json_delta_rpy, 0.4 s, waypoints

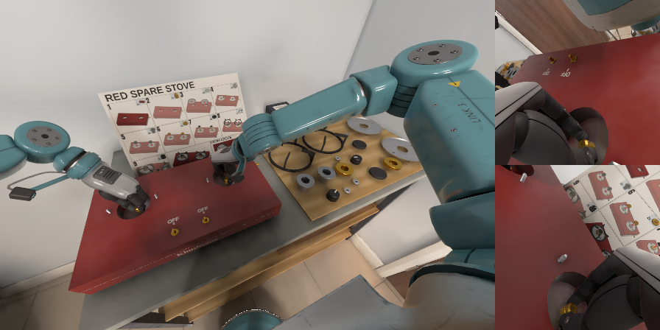R 504 -98 880, -1 0 -100, 85 52 -1, 1, tips 15 36 124, 17 59 125, 7 45 63. L 502 152 881, 0 0 -100, 49 87 0, 2, tips 17 -35 124, 17 -58 126, 7 -45 64. Base. Head -23 46. Camera 179 -32 1275, 64 -27 -72, -39 -92 0

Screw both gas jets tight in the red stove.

{"right": {"position": {"x": 1.1, "y": -0.3, "z": 0.0}, "rotation": {"roll": 0.0, "pitch": -0.4, "yaw": -48.0}, "grip": 0.00, "thumb": {"thumb_x": 2.5, "thumb_y": 13.2, "thumb_z": -3.9}, "index": {"index_x": 1.8, "index_y": -13.7, "index_z": -4.8}, "middle": {"middle_x": 0.0, "middle_y": 0.1, "middle_z": 0.0}}, "left": {"position": {"x": -0.8, "y": -0.2, "z": 0.2}, "rotation": {"roll": 0.2, "pitch": -0.1, "yaw": -46.0}, "grip": 0.00, "thumb": {"thumb_x": -0.9, "thumb_y": -11.7, "thumb_z": -3.7}, "index": {"index_x": 1.8, "index_y": 14.7, "index_z": -5.4}, "middle": {"middle_x": 0.0, "middle_y": 0.0, "middle_z": -0.1}}, "base": {"forward": -0.2, "left": -0.4, "turn_left": 0.0}, "head": {"pan": 0.1, "tilt": 0.0}}
